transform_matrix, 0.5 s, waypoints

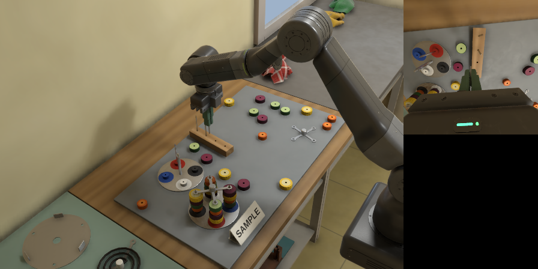R 692 0 133, 0 0 -100, 0 -100 0, 3. Base. Camera -3 862 983, 50 -59 -63, -79 -60 -6
matrix: 1.000 0.000 0.002 0.692 0.000 -1.000 -0.004 0.000 0.002 0.004 -1.000 0.133; gripper: 0.003
base: 0.000 0.000 0.000

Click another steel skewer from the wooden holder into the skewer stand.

matrix: 1.000 0.001 0.009 0.727 0.001 -1.000 -0.005 0.169 0.009 0.005 -1.000 0.123; gripper: 0.000
